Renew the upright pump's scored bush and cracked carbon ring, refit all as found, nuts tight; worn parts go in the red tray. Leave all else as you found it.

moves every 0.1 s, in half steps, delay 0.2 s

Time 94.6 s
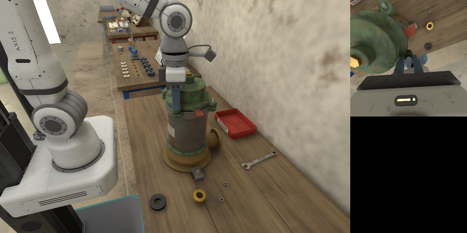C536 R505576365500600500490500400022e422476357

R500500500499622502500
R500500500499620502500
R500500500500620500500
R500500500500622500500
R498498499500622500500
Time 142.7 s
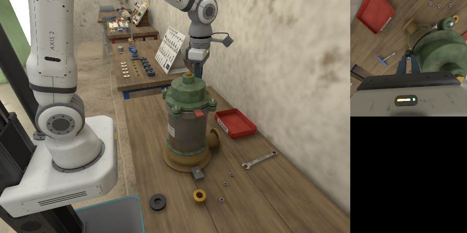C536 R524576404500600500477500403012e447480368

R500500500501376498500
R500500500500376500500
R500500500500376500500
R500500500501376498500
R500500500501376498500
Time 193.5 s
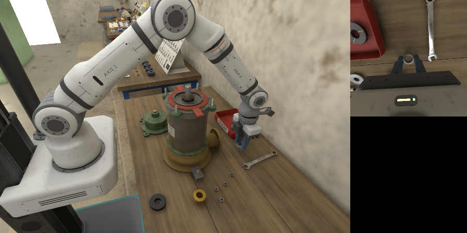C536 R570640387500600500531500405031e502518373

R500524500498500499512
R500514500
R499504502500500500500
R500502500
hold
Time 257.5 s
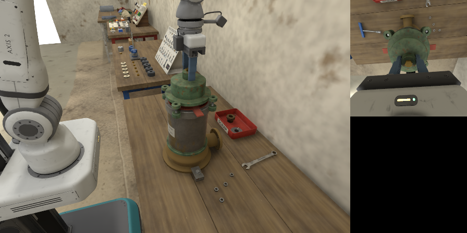C536 R514561384500600500531500405038e428479359

R498504499
hold
R498498499
hold
hold
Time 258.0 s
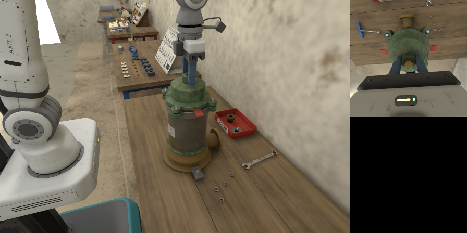C536 R514564385500600500531500405038e429479359

R498508499501500498513
hold
hold
hold
hold
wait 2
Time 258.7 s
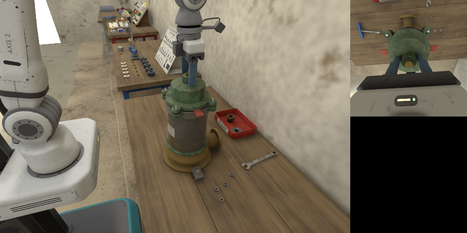C536 R514565385501600500531500405050e429479359

hold
R500486500
R500468500
R500450500
R506446499
R525456497
R550474493500500500496
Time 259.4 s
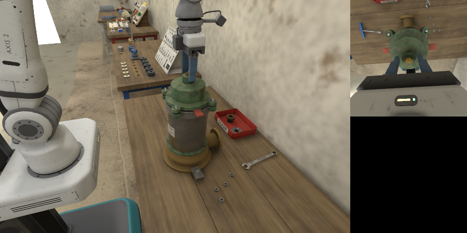C536 R514559385501600500531500405051e427479359

R573502483
R588528474500500500494
R585550465
R579564460500500500497
R566572457
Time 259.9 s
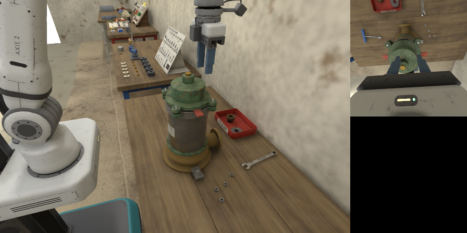C536 R528555381500600500531500405045e439482360

R557580455
R547586458
R540590458498500499495
R533594460
R528598463
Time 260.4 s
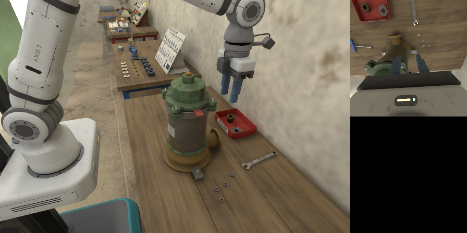C536 R545575370500600500531500405042e457490359

R523600467
R518600471501502498496
R514602475501506498500
R509604479500510500497
R508606483498512499500
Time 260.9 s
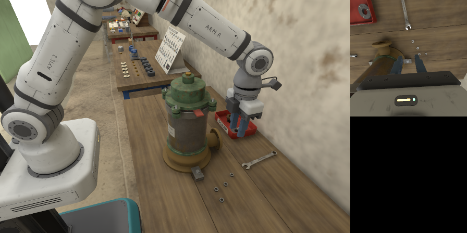C536 R553601361500600500531500405033e470500356

R505602486498514499500
R502590491500514500500
R501574496500512500500
R500554500
R500536500
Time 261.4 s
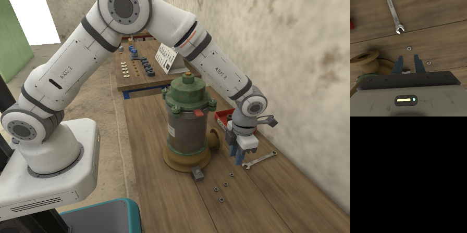C536 R555628357500600500520500402030e482511355

R500518500501502498500
R500506500
R500500500500500500500
hold
hold
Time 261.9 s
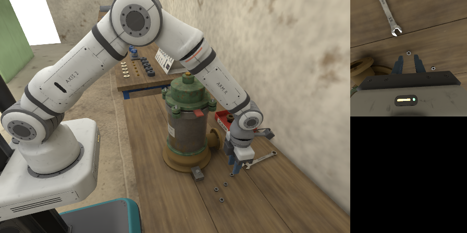C536 R555636357500600501517500401030e486516354

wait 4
R500500500
hold
hold
R500514500500500500497
R500530500
R500538500
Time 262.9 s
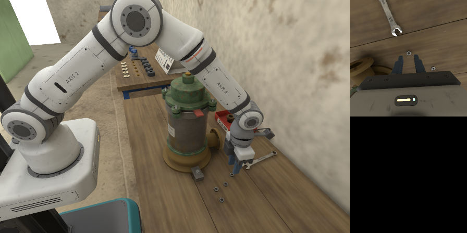C536 R555637357500600500517500401030e486516355

R501534498500502500497
R500528500
R500522500
R500512500
hold
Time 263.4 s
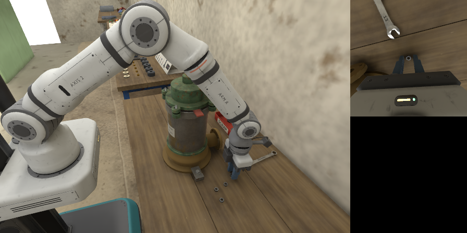C536 R555645357500600500516500401025e489521355

R500500500
R500500500500500500475
hold
hold
hold
hold
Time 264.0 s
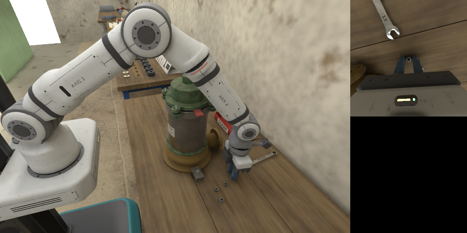C536 R555647357500600500516500401016e490522355

hold
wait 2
R498480499500494500500
R495460496500484500500
R483436487500458500500
R468422476500434500500
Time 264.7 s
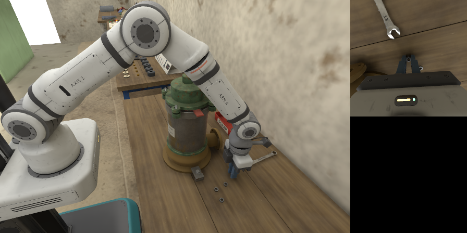C536 R555644357500600500519500402012e490521355

R459414468501418498500
R450414467500412500500
R446414469500410500500
R443412472500410500500
R441412478500412500500
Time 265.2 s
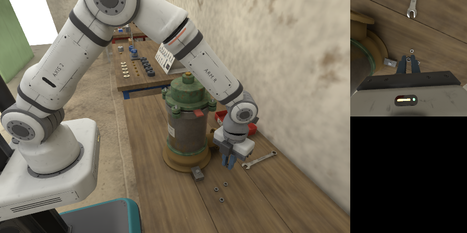C536 R546624350500600500575500433012e477506351

R441414482500412500500
R439414491500410500500
R440412497500410500500
R441412505500410500500
R440414512500410500500
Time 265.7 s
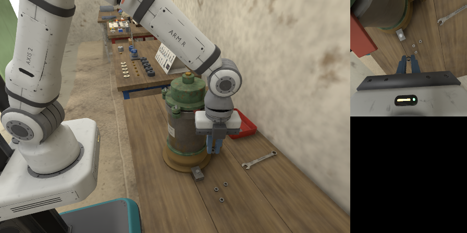C536 R530601345501600500600499508012e456490349

R441416525500410500500
R442418533500410500500
R446422544500410500500
R450428552500412500500
R455442559500420500500
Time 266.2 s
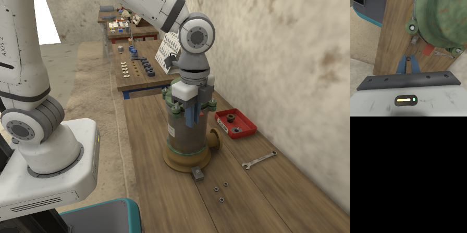C536 R514578351501600500563500578012e433480352

R462458559502430501500
R476486547502450501500
R487510530502470501500
R497524513500486500500
R498524503
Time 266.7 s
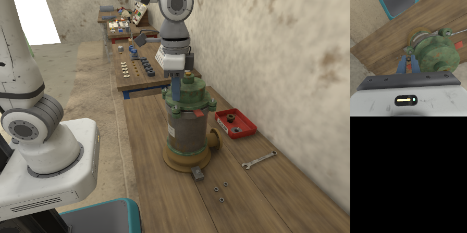C536 R505568364500600500507500600012e418477354

R500516500
hold
hold
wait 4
R498508499
R498516499
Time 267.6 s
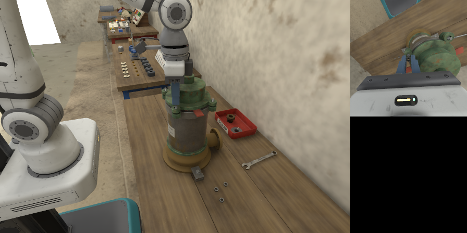C536 R504572365500600500503500600012e420477354

R498518499
R500516500500508500500
R500508500500550500500
R500506500500596500500
R500506500499620502500
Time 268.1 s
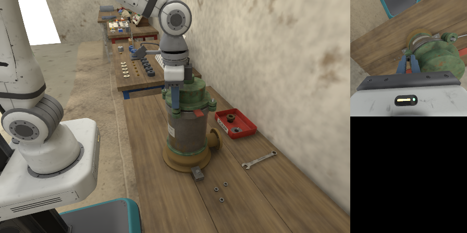C536 R504575365500600500505500600012e421477354

R500506500500624503500
R500506500500626503500
R500506500499626502500
R500506500499626502500
R500506500499626502500
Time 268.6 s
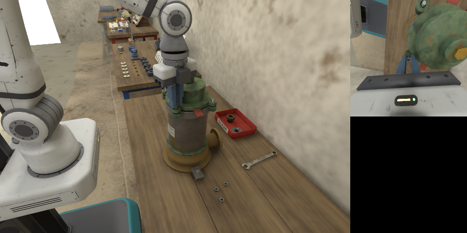C536 R505575365500600500586500550012e421477355

R500504500500626503500
R498504499500626503500
R498504499500626503500
R498504499499626502500
R498502499499626502500
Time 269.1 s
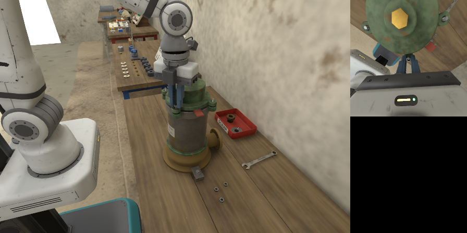C536 R505575365500600500583500444012e421477355

R498502499500626503500
R498502499502626501500
R498502499500624500500
R498500499499624502500
R497500500500626503500
